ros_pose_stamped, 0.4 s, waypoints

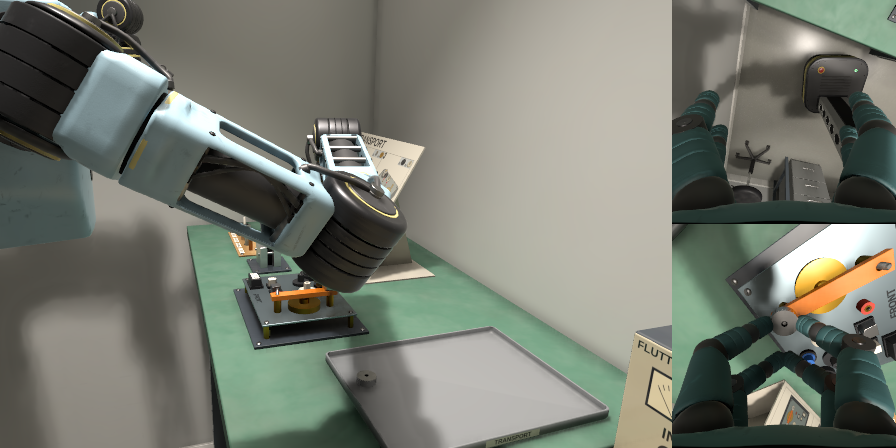R 473 -49 75, 2 4 -100, -68 74 1, 17, tips 18 -16 130, 19 17 131, -19 5 126, -19 -5 126. L 282 382 273, 0 0 -100, 0 -100 0, 112, tips 19 66 131, 19 -66 131, -19 -66 131, -19 66 131. Base. Camera 11 -693 373, 57 78 -26, 81 -58 2
right_pose: {position: {x: 0.4725, y: -0.0489, z: 0.0747}, orientation: {x: -0.363, y: 0.931, z: 0.014, w: 0.016}}
right_gripper: {position: 0.0171}
right_thumb: {thumb_x: 0.0183, thumb_y: -0.0161, thumb_z: 0.1297}
right_index: {index_x: 0.0186, index_y: 0.0172, index_z: 0.1309}
right_middle: {middle_x: -0.0186, middle_y: 0.0046, middle_z: 0.1265}
right_ring: {ring_x: -0.0186, ring_y: -0.0046, ring_z: 0.1262}
left_pose: {position: {x: 0.2815, y: 0.3823, z: 0.2732}, orientation: {x: 1.000, y: 0.001, z: -0.001, w: 0.000}}
left_gripper: {position: 0.1117}
left_thumb: {thumb_x: 0.0186, thumb_y: 0.0661, thumb_z: 0.1310}
left_index: {index_x: 0.0186, index_y: -0.0661, index_z: 0.1310}
left_middle: {middle_x: -0.0186, middle_y: -0.0661, middle_z: 0.1310}
left_ring: {ring_x: -0.0186, ring_y: 0.0661, ring_z: 0.1310}
base: {forward: 0.0000, left: 0.0000, turn_left: 0.000}

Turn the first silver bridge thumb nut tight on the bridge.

right_pose: {position: {x: 0.4726, y: -0.0490, z: 0.0762}, orientation: {x: -0.323, y: 0.946, z: 0.011, w: 0.019}}
right_gripper: {position: 0.0022}
right_thumb: {thumb_x: 0.0187, thumb_y: 0.0167, thumb_z: 0.1101}
right_index: {index_x: 0.0186, index_y: -0.0309, index_z: 0.0899}
right_middle: {middle_x: -0.0186, middle_y: -0.0290, middle_z: 0.0968}
right_ring: {ring_x: -0.0186, ring_y: 0.0287, ring_z: 0.0968}
left_pose: {position: {x: 0.2811, y: 0.3827, z: 0.2731}, orientation: {x: 1.000, y: 0.001, z: 0.000, w: 0.000}}
base: {forward: -0.0005, left: 0.0001, turn_left: 0.000}
